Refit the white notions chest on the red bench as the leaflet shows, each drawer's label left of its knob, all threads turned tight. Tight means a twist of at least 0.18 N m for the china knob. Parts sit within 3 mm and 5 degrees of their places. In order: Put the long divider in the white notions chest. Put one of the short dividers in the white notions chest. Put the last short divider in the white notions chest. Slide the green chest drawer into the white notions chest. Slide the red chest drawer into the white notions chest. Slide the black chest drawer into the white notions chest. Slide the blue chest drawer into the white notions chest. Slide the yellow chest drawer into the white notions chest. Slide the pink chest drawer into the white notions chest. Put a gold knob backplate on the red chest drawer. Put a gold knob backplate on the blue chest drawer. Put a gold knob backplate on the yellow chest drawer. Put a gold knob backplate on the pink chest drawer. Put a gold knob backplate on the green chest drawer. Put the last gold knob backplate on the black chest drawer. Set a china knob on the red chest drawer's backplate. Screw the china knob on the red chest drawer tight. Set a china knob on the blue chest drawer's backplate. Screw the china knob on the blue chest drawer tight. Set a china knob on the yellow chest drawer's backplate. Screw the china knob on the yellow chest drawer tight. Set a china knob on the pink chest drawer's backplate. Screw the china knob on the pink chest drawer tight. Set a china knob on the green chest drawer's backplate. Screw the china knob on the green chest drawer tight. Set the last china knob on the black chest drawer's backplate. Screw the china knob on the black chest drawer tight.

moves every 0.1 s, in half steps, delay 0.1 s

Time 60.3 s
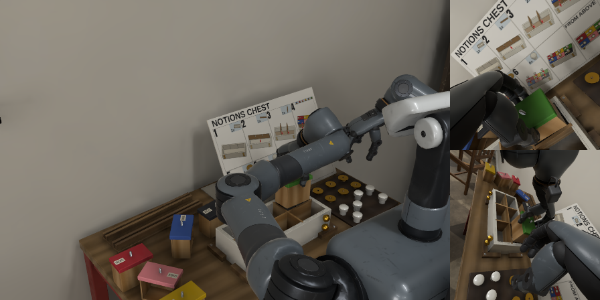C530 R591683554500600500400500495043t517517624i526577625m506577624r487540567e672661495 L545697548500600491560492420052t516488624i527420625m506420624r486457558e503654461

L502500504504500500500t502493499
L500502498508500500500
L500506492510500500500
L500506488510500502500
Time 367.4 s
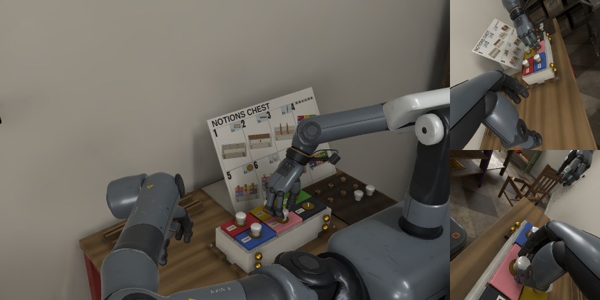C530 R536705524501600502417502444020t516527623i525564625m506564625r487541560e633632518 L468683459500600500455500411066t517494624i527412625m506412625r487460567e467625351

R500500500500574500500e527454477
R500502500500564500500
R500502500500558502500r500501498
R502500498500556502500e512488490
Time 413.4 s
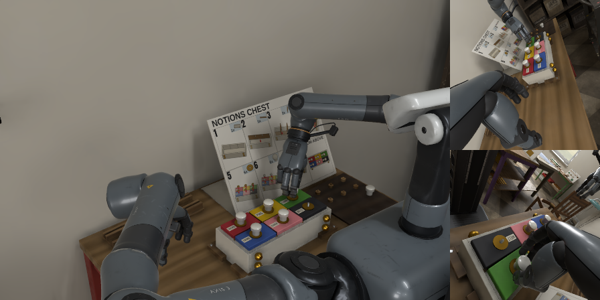C530 R547705550500600502453502412025t517526624i525568624m506567625r487540566e622638521 L468683459500600500455500411066t517494624i527412625m506412625r487460567e467625351

Rt500499500i500496500m500501500
Rt500502499i500499500m500499499
Rt500507498i500498499m500497498r500500498
R500500500500512500500t500506499i500499499m500497499r500500497
R500498500500538500500m500497499
R502498500500564500500r500500497
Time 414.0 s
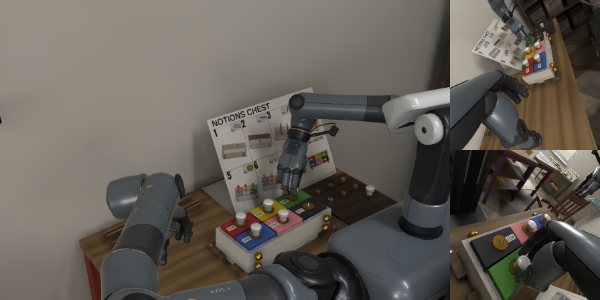C530 R547705550500600502450502413022t517528623i525566624m506566624r487540565e623638521 L468683459500600500455500411066t517494624i527412625m506412625r487460567e467625351

R502500498502584500500t501505499i500498500r500500497e573470480
R500500500502592500500i500497500m500496499
R500498500500592502500t501506499r500501497
R500500500500588502500t501507498e551460472
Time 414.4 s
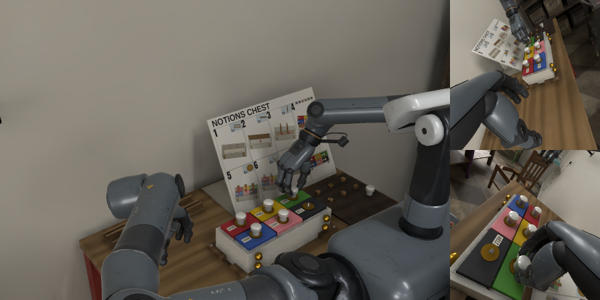C530 R547705550501600503411502455022t517528623i525566625m506566624r487540561e637633517 L468683459500600500455500411066t517494624i527412625m506412625r487460567e467625351

R500500500500574502500t501508498i500496499m500495499r500501498
R500500500500562502500r500501498e517460481
R500500500500558500500
R500500500500558500500
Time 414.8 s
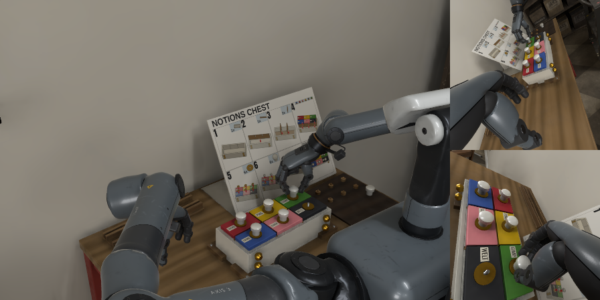C530 R547705550500600502401500511021t517528623i525566625m506565625r487542558e645625511 L468683459500600500455500411066t517494624i527412625m506412625r487460567e467625351

R498500500500560500500r500501499
R498500500500560500500
R498500500502568502500
R498500500502578502500e486510510
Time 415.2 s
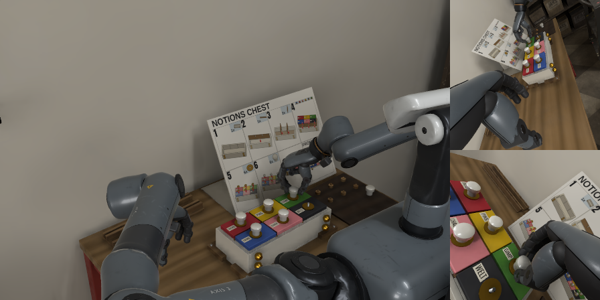C530 R547705549501600501415500552021t517528623i525566625m506565625r486543557e646623510 L468683459500600500455500411066t517494624i527412625m506412625r487460567e467625351

R498500502500588502500
R498500502500594500500
R498500502500596500500e429496524
R498500502500598500500
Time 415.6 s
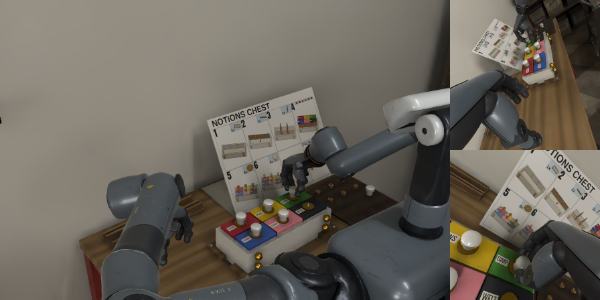C530 R547705549500600501463499593021t517528623i525566625m506565625r486543557e640625514 L468683459500600500455500411066t517494624i527412625m506412625r487460567e467625351

R498500502500596500500
R498500502500596498500e410500513
R498500502500598498500
R498500500500598500500
